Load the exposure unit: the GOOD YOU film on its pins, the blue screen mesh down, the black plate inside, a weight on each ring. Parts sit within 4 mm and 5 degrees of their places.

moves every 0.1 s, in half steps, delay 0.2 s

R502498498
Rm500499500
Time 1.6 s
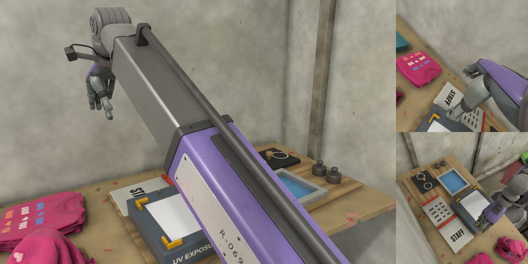C520 R435546431500600500442500581093t515490622i521603619m504605623r487605619l472601598e467509394

Ri498500500m500485501r500493502l500498501
Ri496500500m500461494r500464501l501481507
Ri495500500m501442477r501442485l504457503
Rm502449466r503439464l509440482
Rm502470470r504461462l509451467
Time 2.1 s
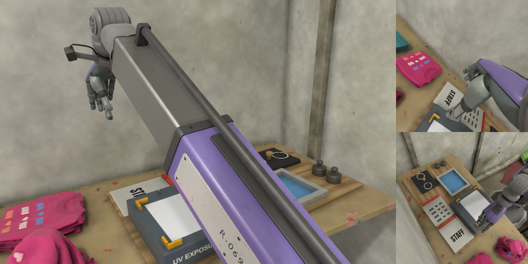C520 R435546431500600500442500581086t515490622i518603619m504578622r487583623l472591603e467509394

Ri499500500r503484472
Rm501497493r501497489l503492483
Rr500499495
Rr500499497 B500496500
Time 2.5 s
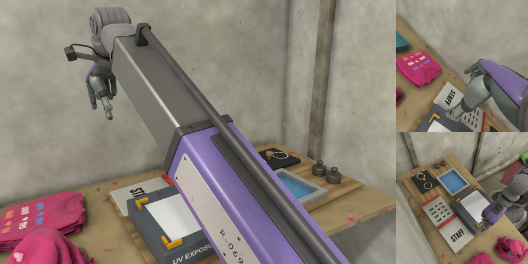C520 R435546431500600500442500581065t515490622i516603619m506537588r491532582l481533574e467509394

B499485500
R506498503 B497471500
B496458499
B496449499
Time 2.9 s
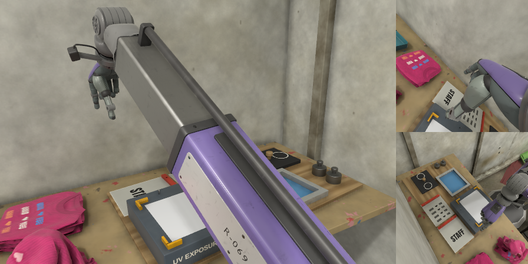C520 R438546433500600500442500581065t515490622i516603619m506537587r491532579l482532571e470509395

B496443500
B495440500
B495443499
B495448499
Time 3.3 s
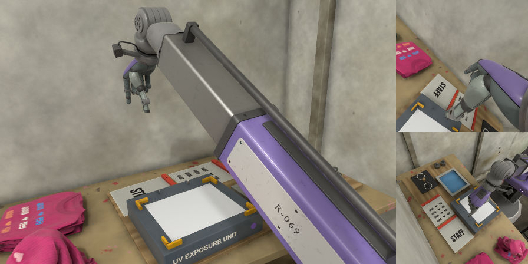C520 R459546445500600500442500581065t515490622i516603619m506537587r491532579l482532571e488509406

B496458500
B498470500
B499484500
hold
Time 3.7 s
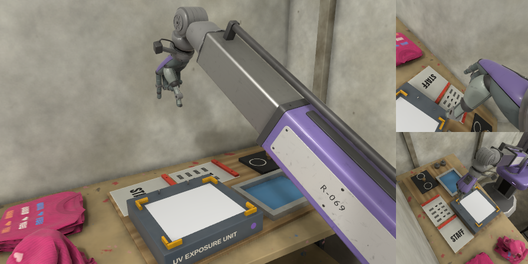C520 R477545456500600500442500581065t515490622i516603619m506537587r491532579l482532571e507509417

hold
hold
hold
R506502503
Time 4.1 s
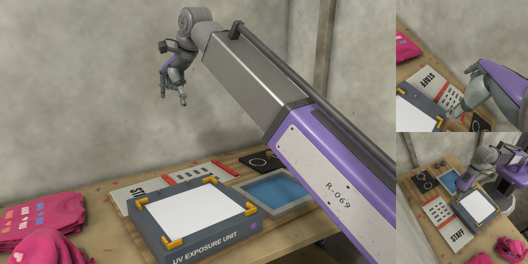C520 R479546457500600500442500581065t515490622i516603619m506537587r491532579l482532571e511509419

R514516514500504500500t500504500i500497501
R522534528500508500500t500508500i500494502
R531548537500520500500t500510500i500491503
R534552541500530500500t500510499i499490502
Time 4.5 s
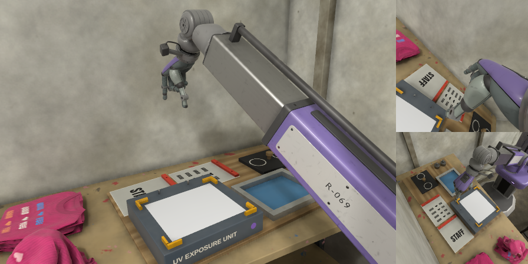C520 R480548459500600500444500583062t515492622i516602619m506537587r491532579l482532571e511510420

R533550539500536500500t500510496i499490497
R531546537502536500500t500511489i500490491
R529546535502538500500t500510487i501490486
R529544535500538500500t501509489i502490487
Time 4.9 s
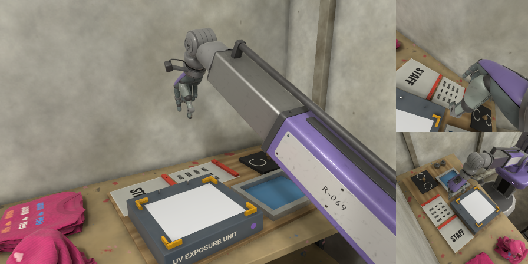C520 R487559467500600499463501593042t515506620i515589620m506537587r491532579l482532571e513520424

R527544536500538500500t501509493i501490492
R529544537502538498500t501510495i501490497
R529546535502538498500t501508497i500494499
R527544534500536500500t501507498i501495498m500499499r500499497l501500499
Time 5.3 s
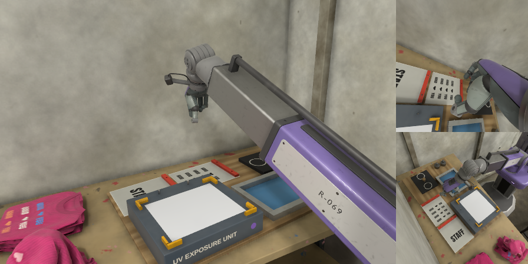C520 R493569475499600499491500600023t516518607i516576606m507537587r491532579l482532571e513528428

R527544534500536500500t500500499i500498500m499500500r500500499l501500500
R527544534500538500500t500502500i500498500
R529546535500538498500t500504498i501494498m500500499r500500499l500501500
R529546535500536498500t501513496i502486494m501498496r500499496l501500497
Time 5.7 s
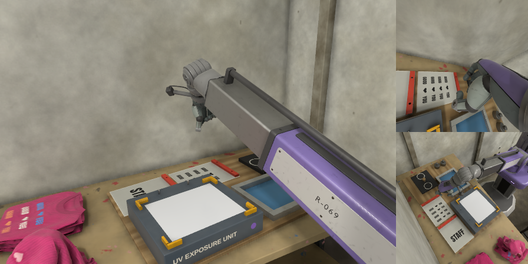C520 R499580483499600500519500598014t517524604i517570605m506536586r491531578l482532570e511537434

R528546532500536500500t501500500i500500501m500500501r500500499l500501501
R528546532500538500500t500497501i499505502
R527544534502538500500l500501502
R527546534500538500500l500500501
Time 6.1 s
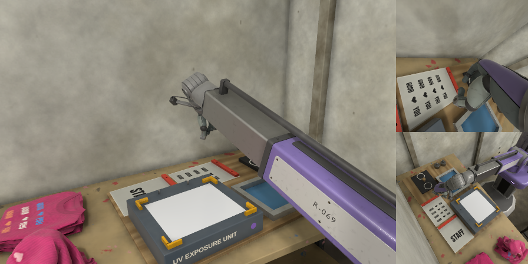C520 R505590490500600499545501589004t518530603i518564604m506535585r491531577l482532569e509546442

R528546532500538500500
R528546532500536498500
R527548534500536498500
R529550537500536500500
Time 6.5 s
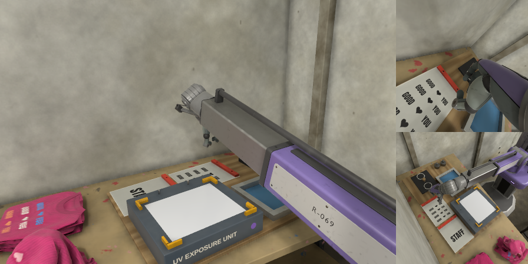C520 R510600498499600500568501573011t517526604i517569605m506536587r491532578l481532570e507554452

R531558537500530500500
R533562539500524500500
R528560532500514500500
R519550523
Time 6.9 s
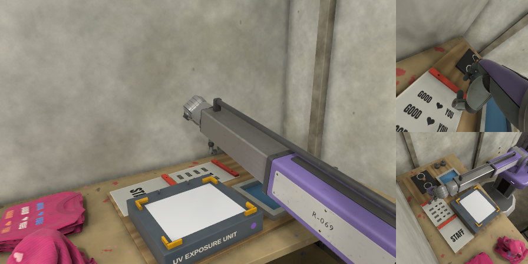C520 R516613506500600500584500554011t517526604i517569605m506536587r491532578l481532570e507564464

R510530512
hold
R502498498
hold
